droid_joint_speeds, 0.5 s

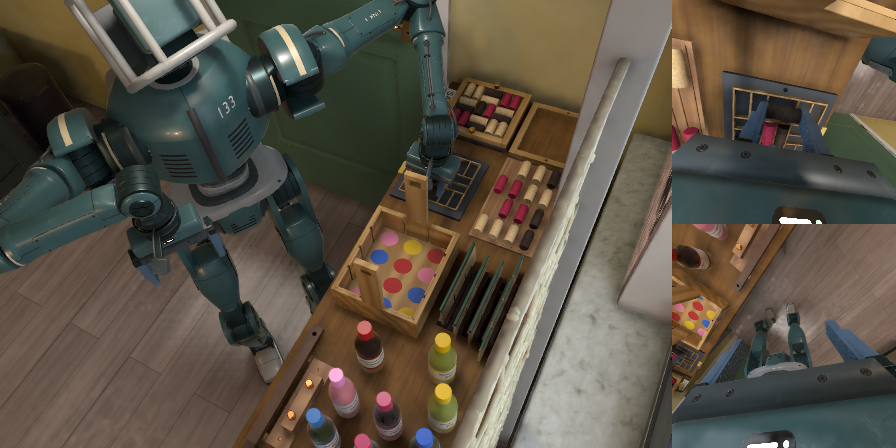R joints 116 39 -86 119 -63 97 -97, 333 -115 352, 0 0 -100, 0 -100 0, 110. L joints 87 107 -118 127 76 -69 -32, 208 430 59, -10 -4 -99, -81 -58 10, 44. Torso joints 488. Base. Camera 968 6 1221, -55 13 -82, 42 90 -13

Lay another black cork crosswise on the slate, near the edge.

[0.00, 0.00, 0.00, 0.00, 0.00, 0.00, 0.00, 0.00, -0.05, -0.04, -0.08, -0.05, -0.05, 0.12, 0.01, 0.65, 0.000, 0.000, 0.000, 0.000]
